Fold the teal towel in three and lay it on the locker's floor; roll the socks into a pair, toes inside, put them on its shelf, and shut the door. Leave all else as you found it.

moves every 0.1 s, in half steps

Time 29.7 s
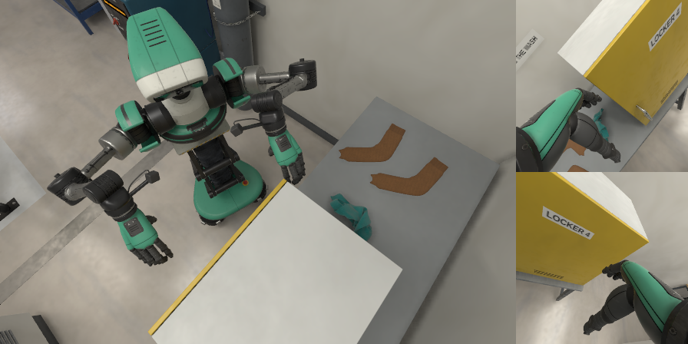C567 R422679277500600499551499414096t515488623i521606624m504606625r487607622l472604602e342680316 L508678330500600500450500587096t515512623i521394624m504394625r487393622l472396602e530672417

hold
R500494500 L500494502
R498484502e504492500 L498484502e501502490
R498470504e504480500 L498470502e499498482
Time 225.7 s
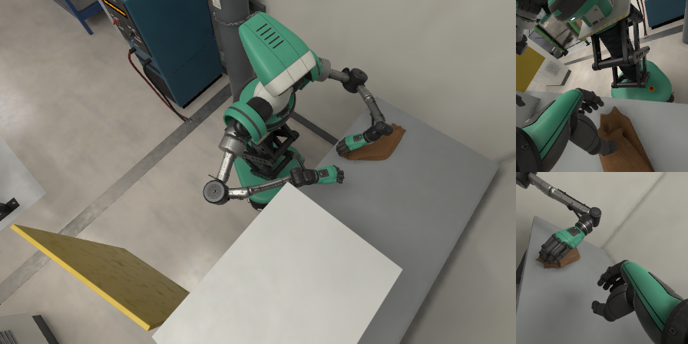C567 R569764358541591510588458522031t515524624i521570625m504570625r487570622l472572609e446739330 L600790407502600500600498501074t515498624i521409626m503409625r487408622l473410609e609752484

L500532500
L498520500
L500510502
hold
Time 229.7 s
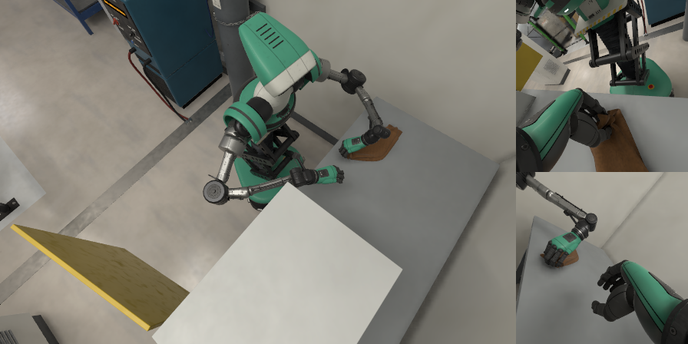C567 R569764358541591510588458522031t515524624i521570625m504570625r487570622l472572609e446739330 L600795407503600500600497501014t515472624i521444626m504442626r487443622l472441609e608754484

Lt500494500i500507499m500506500r500506500l500505500
Lt500493499i500507498m500506499r500506500l500505500
Lt500494499m500506499r500506500l500505500
Lt501486496i499507497m500503498l501505500
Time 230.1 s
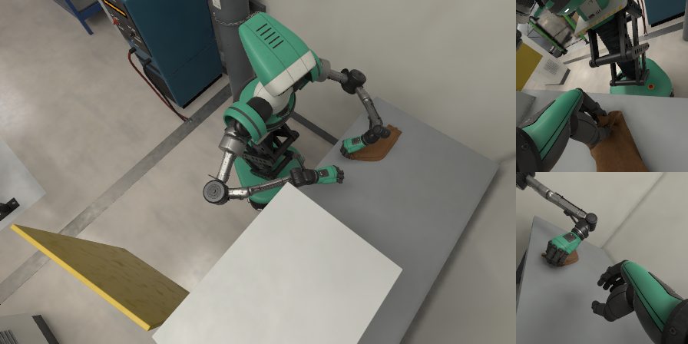C567 R569764358541591510588458522031t515524624i521570625m504570625r487570622l472572609e446739330 L600795407503600500600497501005t514470625i521450625m504450626r487450622l472448609e608753484

Lt504469488i498515493m501507496
Lt506456477i497524488m501510493
Lt507455475i496526487m501512493
hold
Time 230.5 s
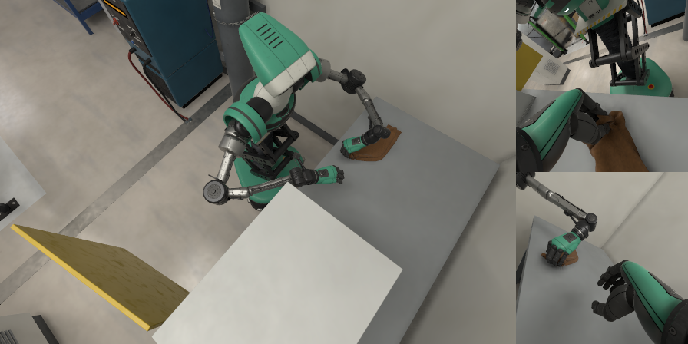C567 R569764358541591510588458522031t515524624i521570625m504570625r487570622l472572609e446739330 L600796407503600500600497501000t515465624i522450626m503451624r487452622l473451609e608754484

Lt507456475i496527485m502513494
hold
Lt507455474
hold
Lm501514492
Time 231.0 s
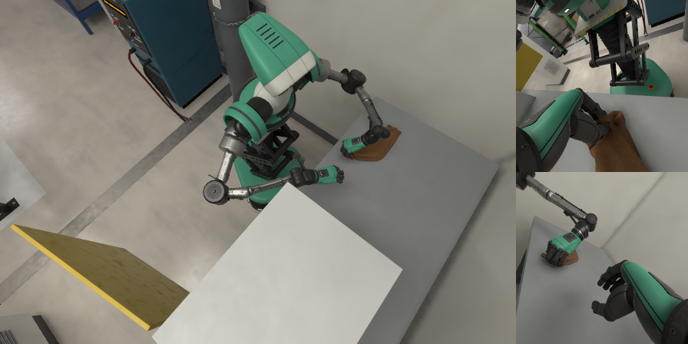C567 R569764358541591510588458522031t515524624i521570625m504570625r487570622l472572609e446739330 L600796407503600500600497501000t515465624i521450626m504451625r487452622l473451609e608754484

hold
L496498496500498500500
L491494489502494498500
L480488474502488494500
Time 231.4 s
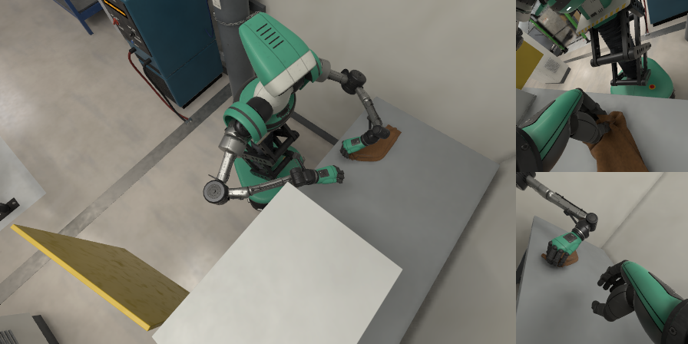C567 R569764358541591510588458522031t515524624i521570625m504570625r487570622l472572609e446739330 L599795406504600501600496504000t515464624i521449626m503451625r487452622l473452609e608754484

L469486458501482492500
L457486445501478492500
L453490440500476494500
L462494449500478496500
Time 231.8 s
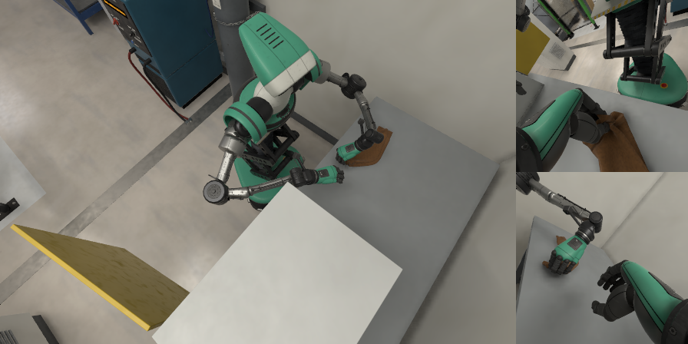C567 R569764358541591510588458522031t515524624i521570625m504570625r487570622l472572609e446739330 L592793396508600502598491517000t515464624i521449626m503451625r487452622l473452609e607754477

L475498464500484496500
L487498483
hold
hold
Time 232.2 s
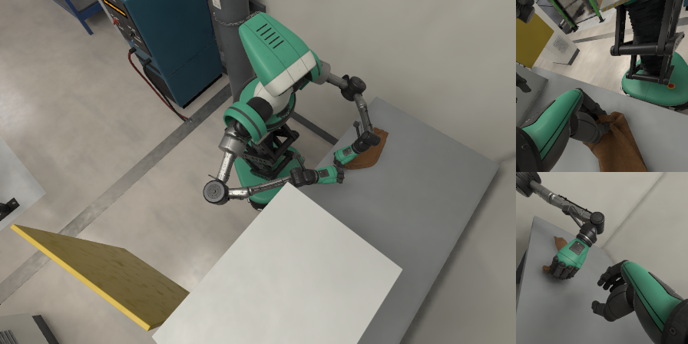C567 R569764358541591510588458522031t515524624i521570625m504570625r487570622l472572609e446739330 L589792392510599503597490524000t515464624i521449626m503451625r487452622l473452609e606755474

hold
L500500500
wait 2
L502496500498498504500
L506490502497494510500
